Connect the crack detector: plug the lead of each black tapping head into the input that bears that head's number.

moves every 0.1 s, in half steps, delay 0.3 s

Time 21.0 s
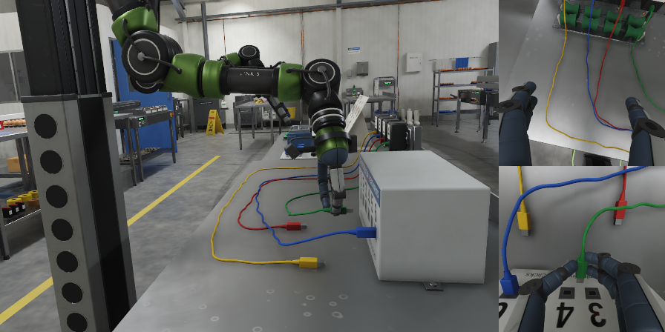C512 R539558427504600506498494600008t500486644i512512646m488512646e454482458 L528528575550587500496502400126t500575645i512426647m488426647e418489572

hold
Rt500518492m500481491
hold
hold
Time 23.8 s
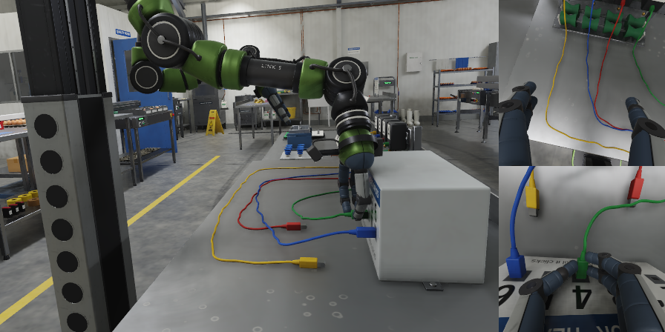C512 R546559423503600509497491600008t500487644i512512646m488512646e463477455 L528528575550587500496502400126t500575645i512426647m488426647e418489572

hold
hold
R492502502t500519491i500483493
R494502502t500513494i500489495m500488495
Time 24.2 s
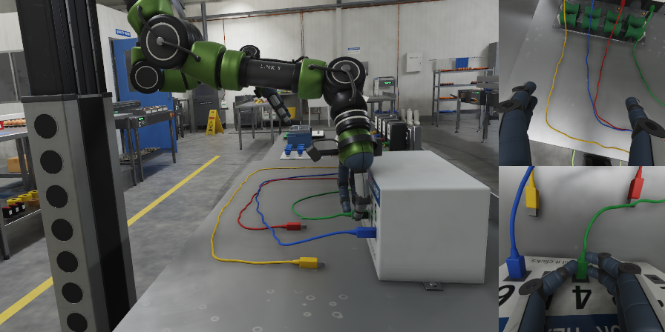C512 R546559424503600509497491600008t500487644i512512646m488512646e462477455 L528528575550587500496502400126t500575645i512426647m488426647e418489572

R494500502t500501499i500499499m500499499
R492498502t500494502i500506501m500506501
R483488507499500498500t500489502i500511501m500512501
R473478514498500494500t500489502i500511501m500512501
R453476530498500486500t500494500i500506500m500507500
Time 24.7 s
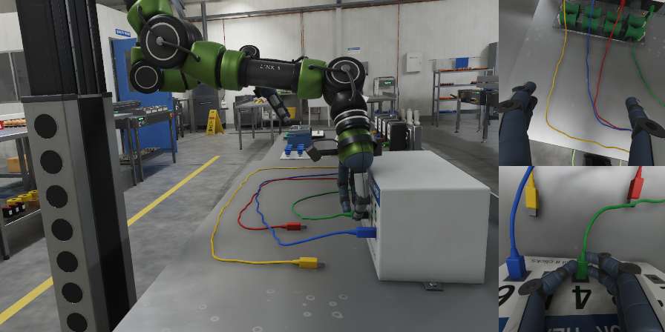C512 R546558424503600509497491600010t500485644i512513646m488513646e462477455 L528528575550587500496502400126t500575645i512426647m488426647e417489572

R431482549498500478500t500499500m500502500
R413500567495500468500
R402512577493500462500m500499500
R399522582495500460500
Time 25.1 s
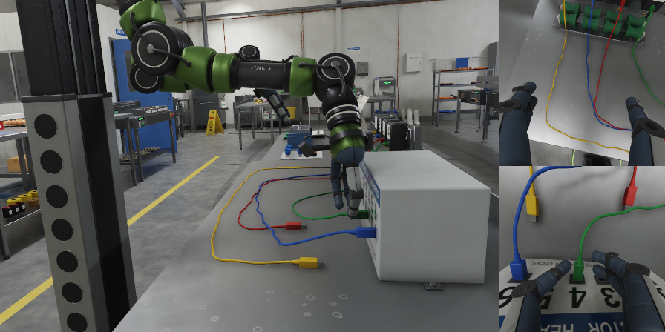C512 R541556427508599508497492600031t500475646i512523647m488524647e449484459 L528528575550587500496502400126t500575645i512426647m488426647e417489572

R399526582495500460500
R413524571496500464500
R429520558496500472500
R455512538499498482500
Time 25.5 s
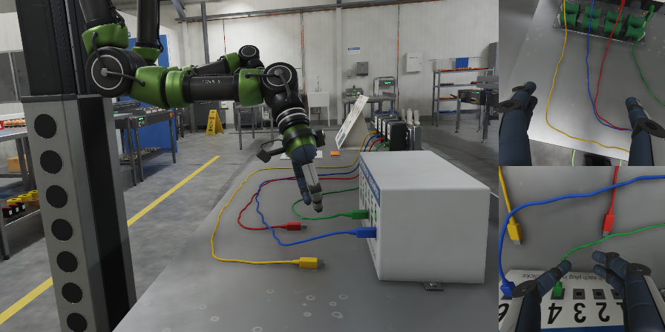C512 R525557440529596504495497600030t500476646i512523646m488523647e420491466 L528528575550587500496502400126t500575645i512426647m488426647e418489572

R475508520
R490502507501500496500
hold
R498500501
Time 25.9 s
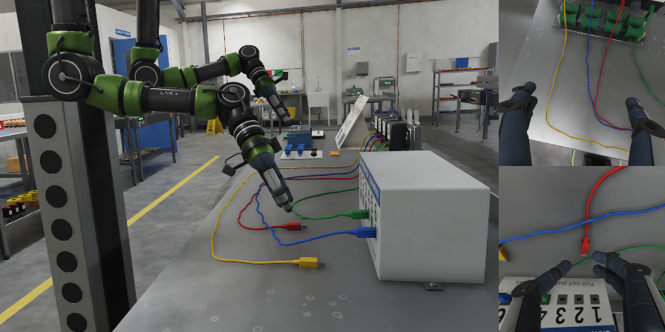C512 R514561450544590502495500600030t500476646i512523646m488523647e404490467 L528528575550587500496502400126t500575645i512426647m488426647e418489572

hold
hold
R500502500499498504500
R502506499499498511500
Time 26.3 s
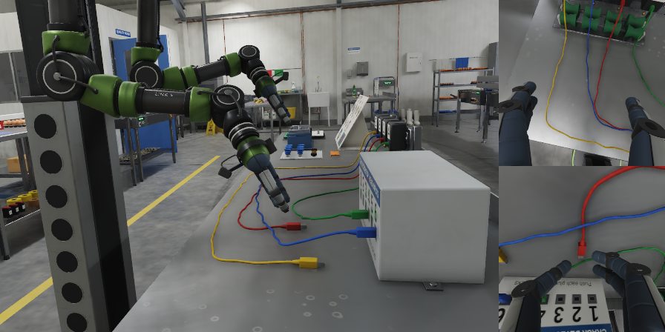C512 R514561450545589502495500600030t500476646i512523646m488523647e404490466 L528528575550587500496502400126t500575645i512426647m488426647e418489572

R508512500499498519500
R513516500500498529500
R517522501500496537500
R517524501499496540500
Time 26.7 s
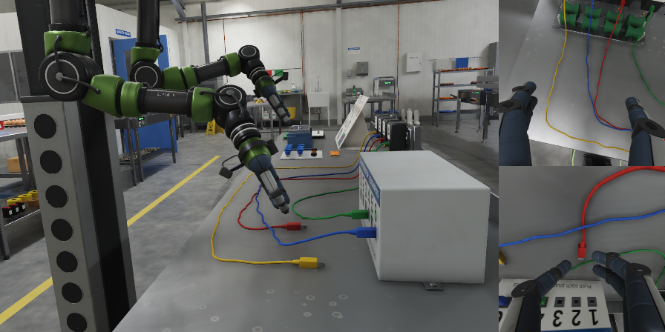C512 R514562450540592502494500600030t500476646i512523646m488523647e407490467 L528528575550587500496502400126t500575645i512426647m488426647e418489572

R515524502499496538500
R513524502497496534500
R509526502499498525500
R504528501500498515500
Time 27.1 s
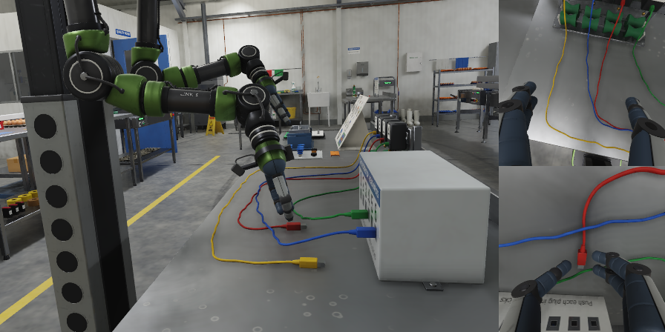C512 R517567450518598503492499600030t500476646i512523646m488523647e421490466 L528528575550587500496502400126t500575645i512426647m488426647e418489572

R500524500
R500518500501500502500t500504500i500496500m500495500
R498510501t500505500i500495500m500494500
R498506501t500505500m500494500
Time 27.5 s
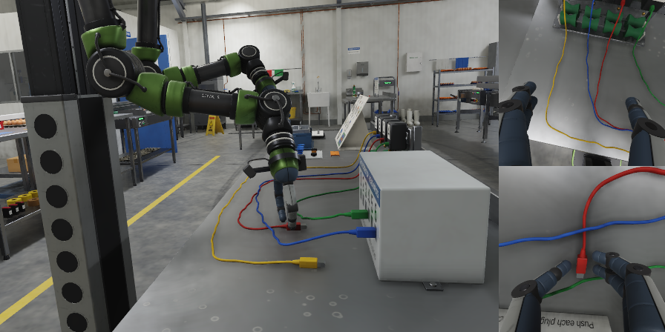C512 R518571450507600503491498600030t500476646i512523646m488523647e430489466 L528528575550587500496502400126t500575645i512426647m488426647e418489572

Rt500505500i500495500m500494500
Rt500505500i500495500m500494500
Rt500505500i500495500m500494500
R496502501t500505500i500495500m500494500
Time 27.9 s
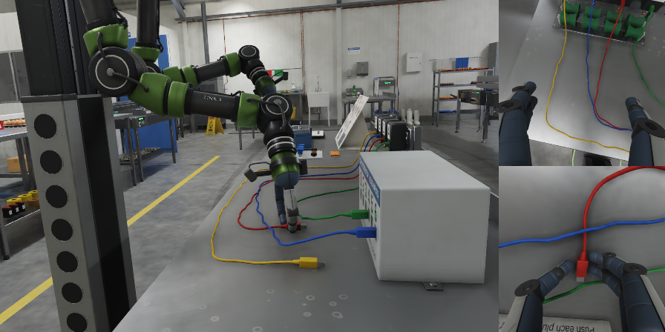C512 R518573450506600503491498600019t500481646i512518646m488517647e431489466 L528528575550587500496502400126t500575645i512426647m488426647e418489572

Rt500501500i500495500m500497499
R496502501t500504498i500497499m500496498
Rt500513494i500491496m500489495
Rt500522489i500486493m500484492
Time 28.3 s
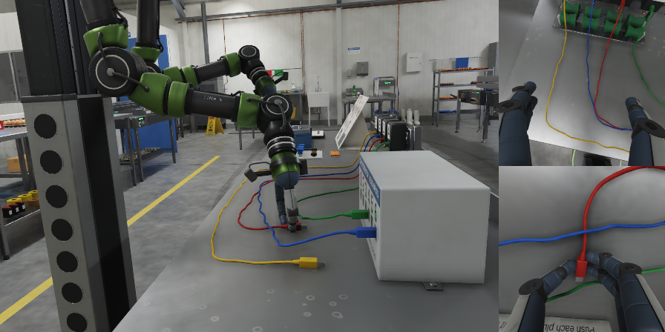C512 R518572450506600502491498600012t500484646i512514647m488512648e431489467 L528528575550587500496502400126t500575645i512426647m488426647e418489572

Rt500523489i500484493m500482492
R496500499t500519492i500487494m500484493
R484496501t500515493i500489495m500486494
R471488502t500516493i500488495m500485493
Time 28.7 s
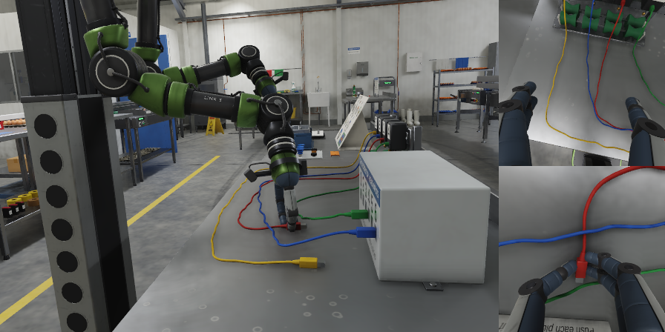C512 R518573451506600503491498600008t500486644i512512646m488511646e431489467 L528528575550587500496502400126t500575645i512426647m488426647e418489572

R470468503
R478448504
R502432506
R528430509501500502500
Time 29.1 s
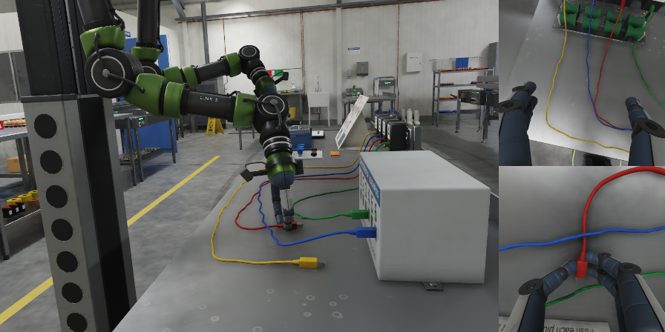C512 R514571451506600503492498600009t500486644i512512646m488511647e426490467 L528528575550587500496502400126t500575645i512426647m488426647e418489572

R565446516501502504500
R596470522503504503500
R617488528503504503500
R623496529505504503500
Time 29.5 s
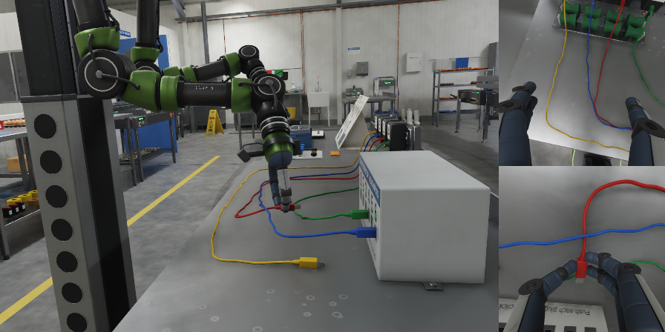C512 R518560452506600503492497600009t500486644i512512646m488511647e428490467 L528528575550587500496502400126t500575645i512426647m488426647e418489572

R611496524503504503500t500519492i500486494m500483493
R590496517t500521490i500484493m500481491
R561496509
R534496503502500499500
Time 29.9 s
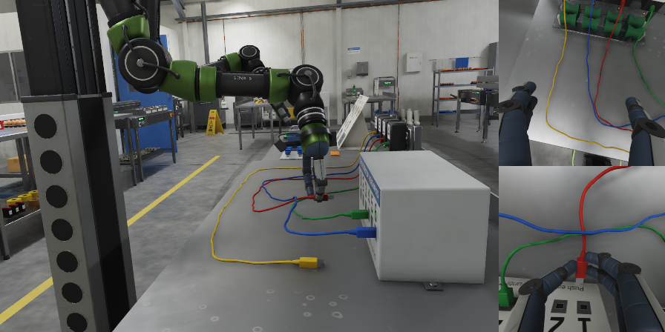C512 R539559457503600505494495600009t500486644i512512646m488511647e451483468 L528528575550587500496502400126t500575645i512426647m488426647e418489572

R515498500
R504498499
hold
hold
